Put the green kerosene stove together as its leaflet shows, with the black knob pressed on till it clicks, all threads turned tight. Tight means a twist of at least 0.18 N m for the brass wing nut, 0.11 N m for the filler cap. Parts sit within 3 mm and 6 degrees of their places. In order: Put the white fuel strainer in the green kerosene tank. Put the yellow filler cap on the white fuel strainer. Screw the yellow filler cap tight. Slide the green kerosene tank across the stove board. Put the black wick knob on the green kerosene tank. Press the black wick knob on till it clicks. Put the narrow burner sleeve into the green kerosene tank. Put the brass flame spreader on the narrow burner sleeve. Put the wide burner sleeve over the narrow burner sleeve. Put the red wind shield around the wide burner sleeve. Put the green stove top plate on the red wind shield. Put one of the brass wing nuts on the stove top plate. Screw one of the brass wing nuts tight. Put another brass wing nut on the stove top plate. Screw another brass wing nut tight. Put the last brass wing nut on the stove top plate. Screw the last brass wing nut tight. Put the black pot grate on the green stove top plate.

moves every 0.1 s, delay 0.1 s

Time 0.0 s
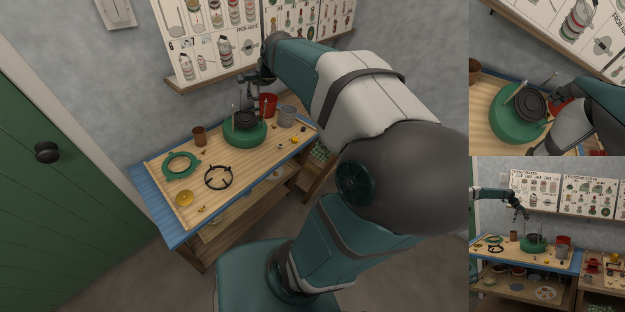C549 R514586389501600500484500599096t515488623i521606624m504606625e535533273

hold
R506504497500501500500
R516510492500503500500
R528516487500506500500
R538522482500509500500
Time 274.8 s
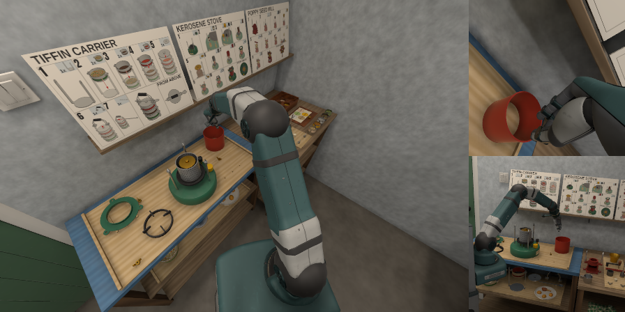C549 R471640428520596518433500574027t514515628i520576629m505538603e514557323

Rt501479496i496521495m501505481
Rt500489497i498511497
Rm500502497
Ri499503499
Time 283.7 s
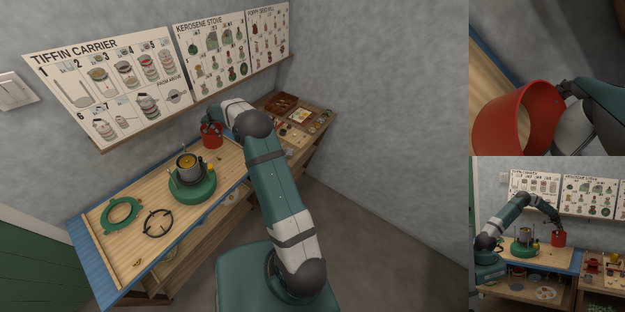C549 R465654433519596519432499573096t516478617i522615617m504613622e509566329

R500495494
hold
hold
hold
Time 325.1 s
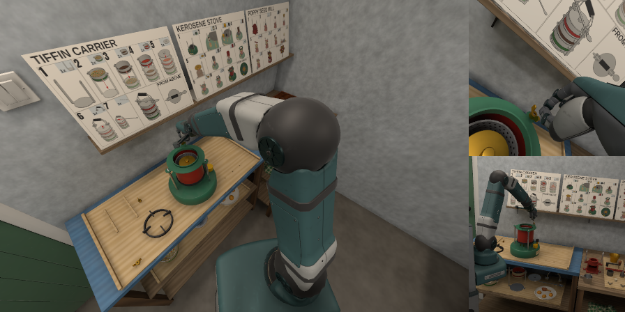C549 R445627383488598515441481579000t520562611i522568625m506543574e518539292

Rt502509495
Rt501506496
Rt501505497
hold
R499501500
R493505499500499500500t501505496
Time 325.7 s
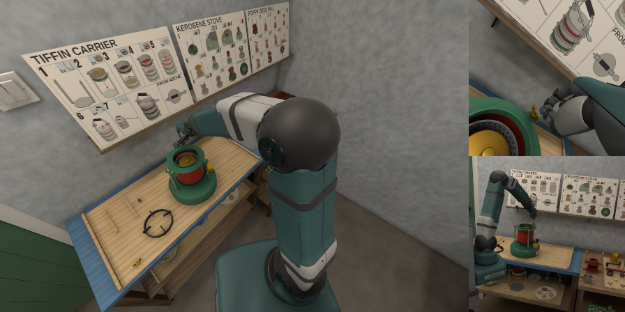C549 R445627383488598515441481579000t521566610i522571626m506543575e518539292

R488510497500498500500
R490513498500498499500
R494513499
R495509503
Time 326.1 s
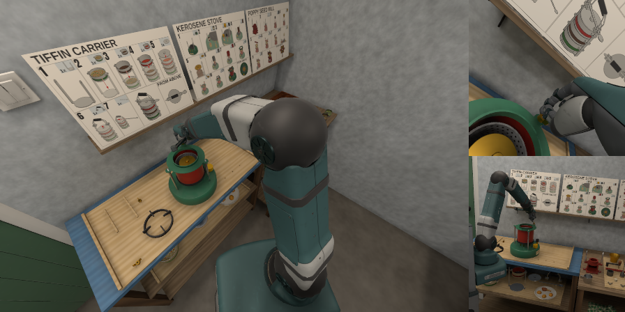C549 R441632382488598515439481577000t521566610i522571626m506543575e515540295

R493504506500500500500
R494500509
R497500511500501500500
R501500512i499495500
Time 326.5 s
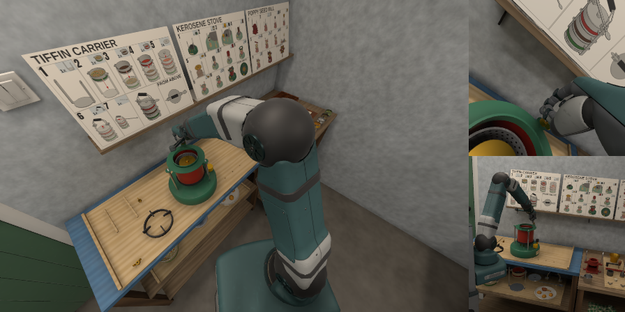C549 R439633385489598515439481577000t521566610i522571625m506543575e513542298

R504500512500502500500i498492499
R507500509500502500500
R510500507500502500500i498489498
R512500504500502500500i499489498
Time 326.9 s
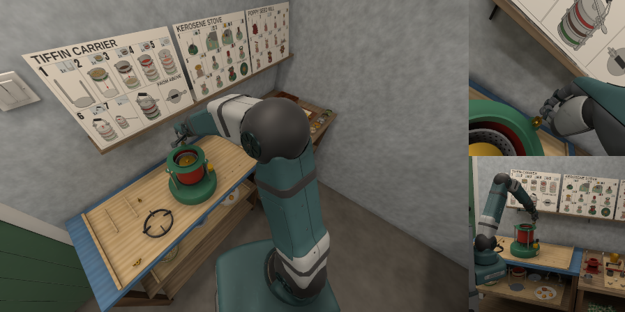C549 R441633389489598515441481579000t521566610i521570626m506543575e513543299

R513500500500502501500i499488498
R512500496i499487497
R511500493500501500500t501505496i500486496
R508500491i500487496
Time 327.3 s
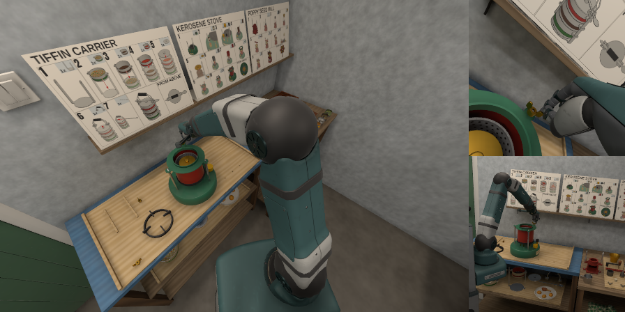C549 R446633388489598516443481580000t521565611i520569626m506543575e515541297

R505500489500499500500i501490497
R501500488t501505497i500496499
R497500489500498500500t501505497i500498500
R493500490
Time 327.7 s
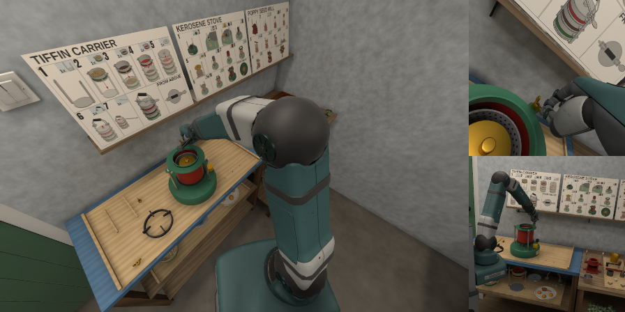C549 R446633383488598516442481579000t521566610i521570626m506543575e516540295

R490500492500498500500
R489500495500498500500i500494499
R487500498500498499500t501504496i501491497
R487500502500498499500i501490497
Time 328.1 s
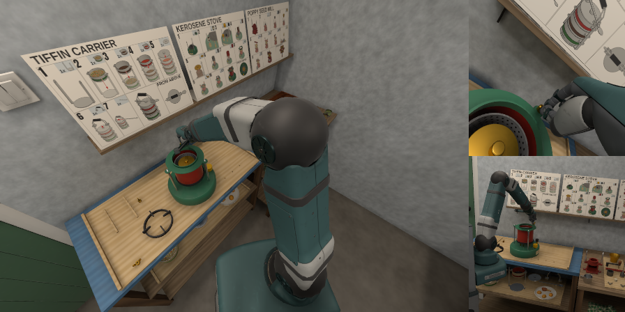C549 R443633382488598515440481578000t521566610i521570626m506543575e515540295

R488500506i501488497
R490500508t501505497i500492499
R493500510i500497500
R498501512500501500500i499498500
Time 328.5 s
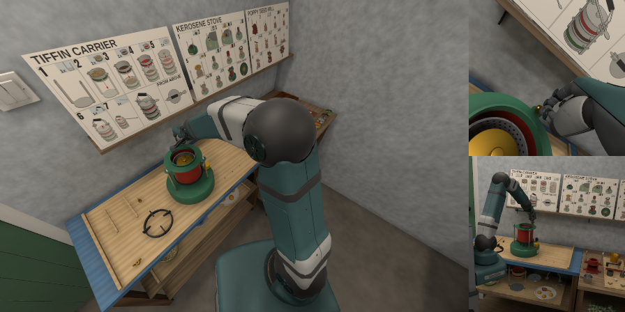C549 R439633385489598515439481577000t521564611i522567625m506543574e513542297

R501501513500502500500t501506495i499500500
R505501512500502500500
R509501510500503500500
R511501507
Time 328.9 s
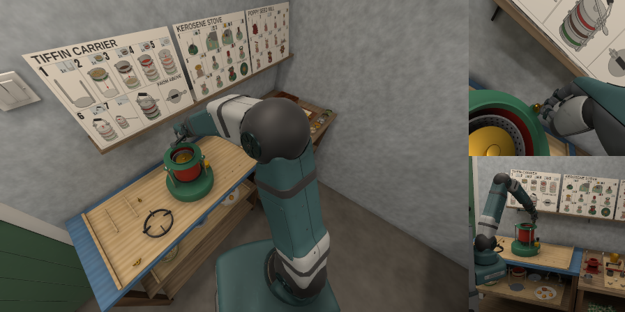C549 R441633388489598515441481579000t522566609i521571626m506543574e513543299

R512500502500502500500
R512499498
R511500495500501500500
R509500492
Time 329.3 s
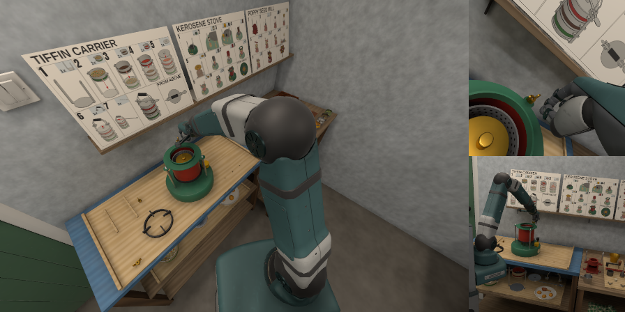C549 R445633388489598515443481580000t522566609i521571626m506543574e515542298

R506500490
R502500489500499500500
R498500489
R495500490500498500500
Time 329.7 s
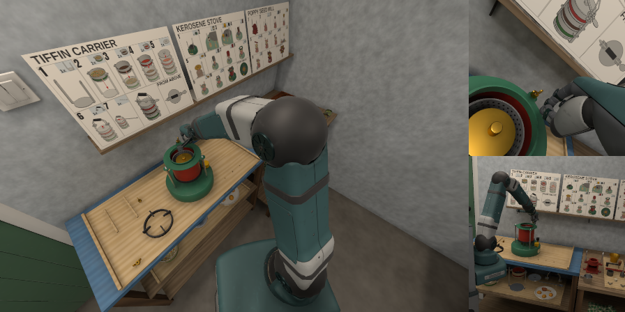C549 R446633384489598515442481579000t522566609i521571626m506543574e516540295

R492500492500498500500
R490500495500498500500
R489500498500498500500
R489500502
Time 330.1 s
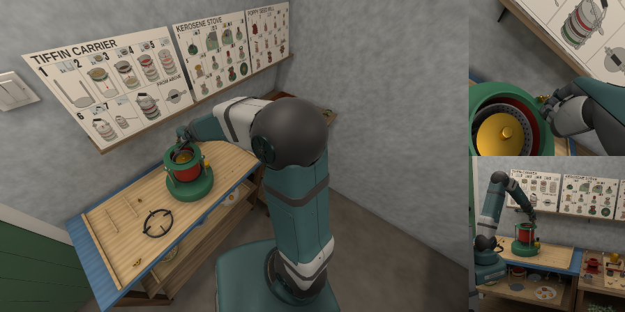C549 R443633382488598515440481578000t522566609i521571626m506543574e515540295

R489500505500499500500
R491500508
R494500509
R497501506
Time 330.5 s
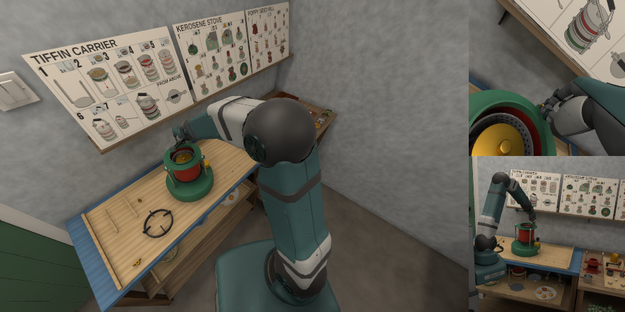C549 R439633384488598515439481577000t522566609i521570626m506543574e513542297

hold
Ri499498500
R500500500
hold
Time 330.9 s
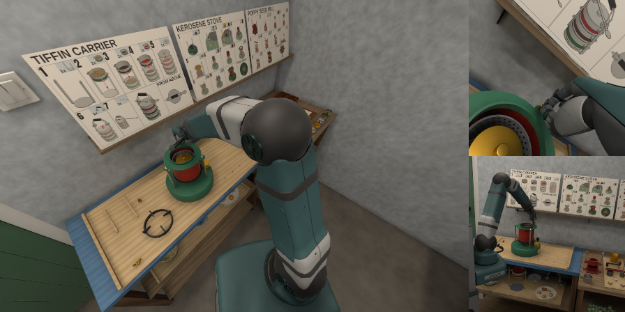C549 R439633385488598515439481577000t521566609i521571626m506543574e512542298

hold
R501500500
R502498497
R503495493
R502490493
R502488496
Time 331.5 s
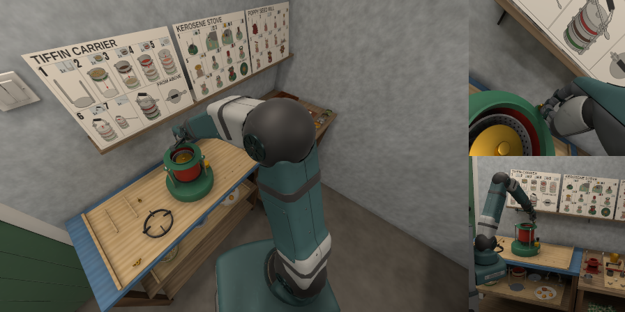C549 R440632383488598515439481577000t521566609i521571626m506543574e514541295

R501492499
hold
hold
hold
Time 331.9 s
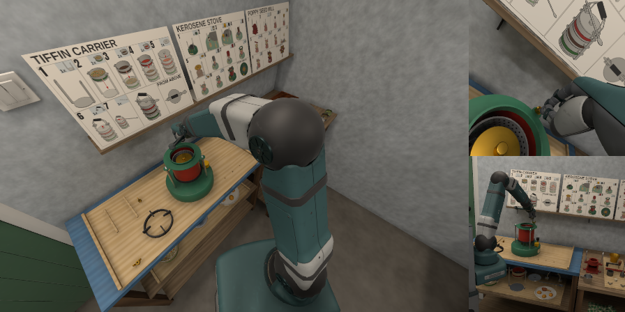C549 R440629383488598515439481577000t521566609i521571626m506543574e515540294

R501501508500501500500
R503504514500502500500
R503509512
R501511505
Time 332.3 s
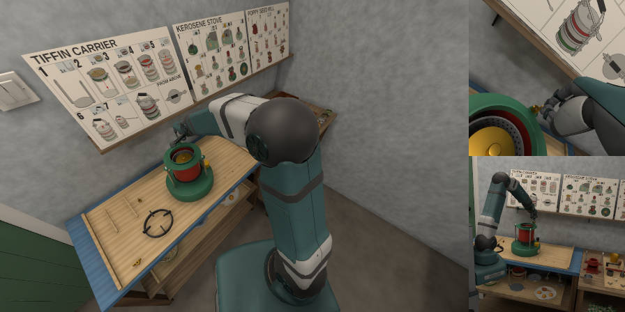C549 R441631386488598515440481578000t521566609i521571626m506543574e514542297

R498507497500499500500
R495503493500498500500
R492500493500498500500
R490500495500498500500
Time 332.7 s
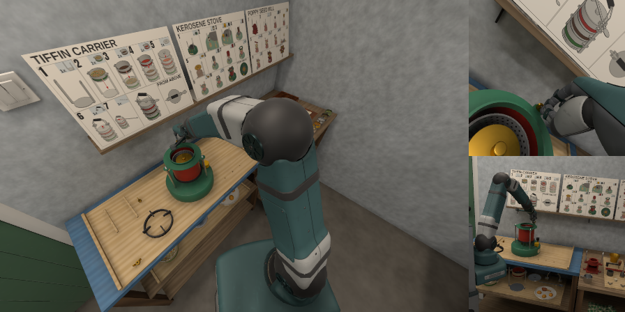C549 R439633385488598515439481577000t521566609i520571626m506543574e513542297

R489500498500498500500
R487500501t501504497
R488500505i500498500
R490501509
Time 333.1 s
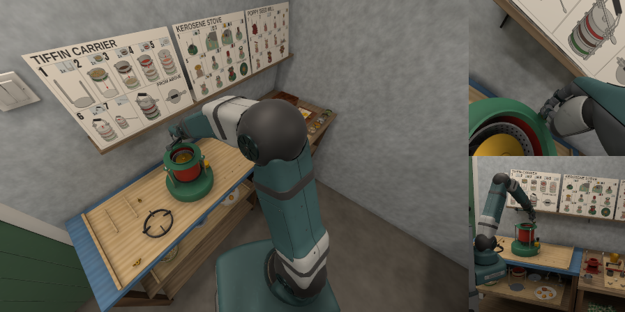C549 R434633385488598514437481576000t521566609i520570626m506543574e510543299

R493500511i499499500
R497500512500501500500
R502500512
R506500511500502500500
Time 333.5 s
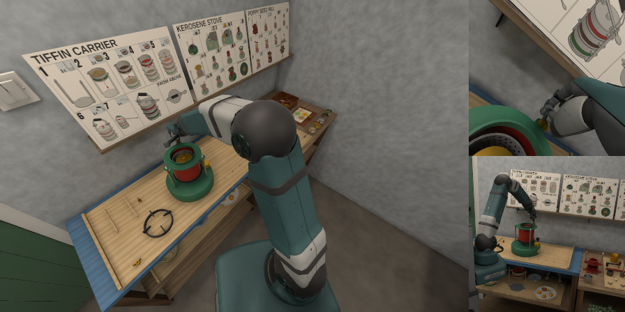C549 R433633389489598514438482576000t521566609i520571626m506543574e509545302

R509500509500502500500
R511500506500502500500
R513500502500502501500
R513500498
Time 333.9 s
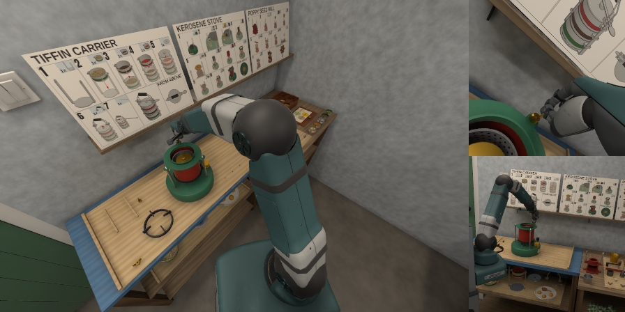C549 R437633392489598515440481578000t522567609i520572626m506543574e510545302

R512500495500501500500i499498500
R510500492
R507500490
R503500489500499500500
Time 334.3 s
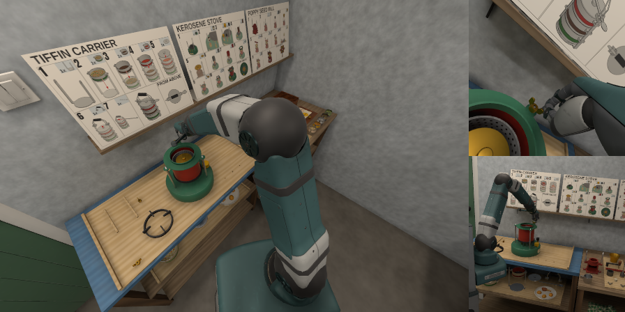C549 R440633389489598515441481579000t522568608i519574627m506543574e512543299

R499500489500498500500i499497500
R495500489500498500500
R492500491500498500500i500497500
R489500493500498500500i500497499
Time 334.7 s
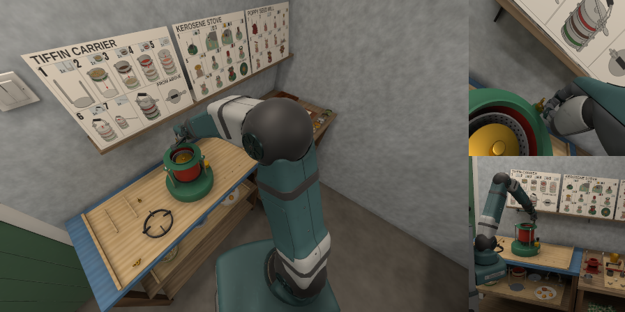C549 R439633385488598515439481577000t522568608i517574627m506543574e513542297

R487500497500498500500i500498500
R486500500500498500500i500499500
R487500504
R489500508
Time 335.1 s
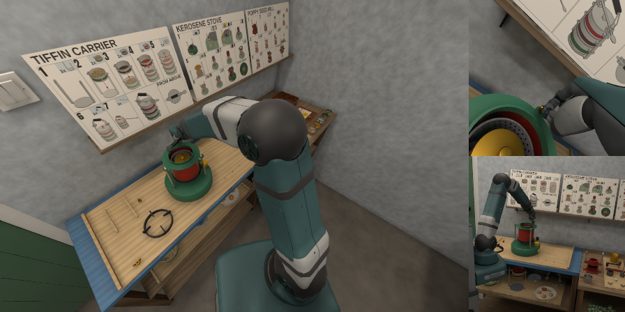C549 R434633385488598515438481576000t522567608i517573627m506543574e510543299

R493500510i499499500
R496501512500501500500
R500501512
R504501513500502500500i499500500
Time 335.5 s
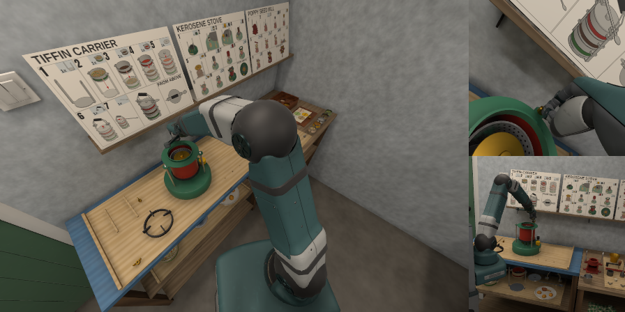C549 R433633389488598515438481576000t522567609i517571626m506543574e509545302

R508501511500502500500i499499500
R511501508500502500500
R512500503500502500500
R512499498
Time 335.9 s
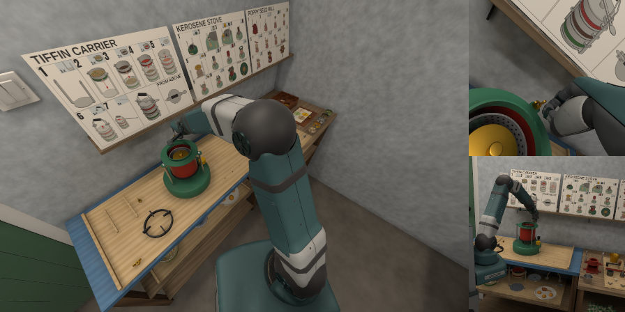C549 R436633392489598515440481578000t522567608i516573627m506543574e510545302

R511500495500501500500
R510500493
R507500490
R503500489500499500500
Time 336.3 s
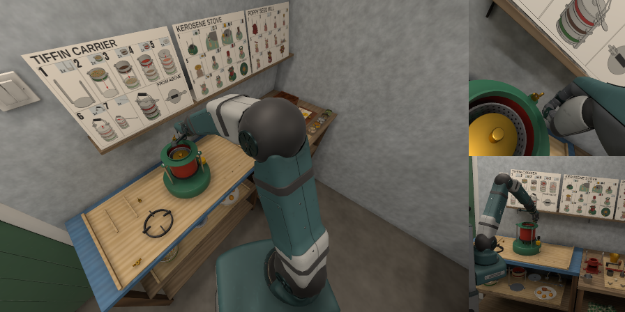C549 R440634389489598515441481579000t522567608i516573627m506543574e512543300

R499500489500498500500
R496500490500498500500
R492500491500498500500
R490500494500498500500
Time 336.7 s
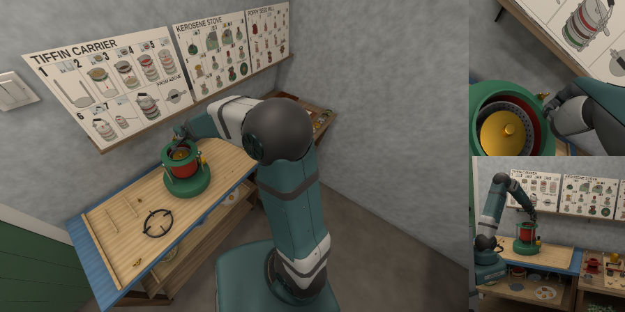C549 R439633385488598515439481577000t522567608i516573627m506543574e513542298

R493500497
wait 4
Ri499498500
R501499501
R504497502
